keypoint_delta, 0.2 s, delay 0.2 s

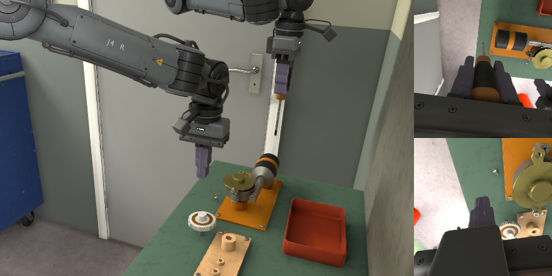R 8 376 692, 0 100 0, 94 0 -34, 0. L 191 221 842, 0 100 1, -40 1 -92, 28. Base. Camera 461, 2 40 92, 100 -5 0

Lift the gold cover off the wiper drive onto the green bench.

R500491500463500513538500486 L500500500511499526489500474 B500500500
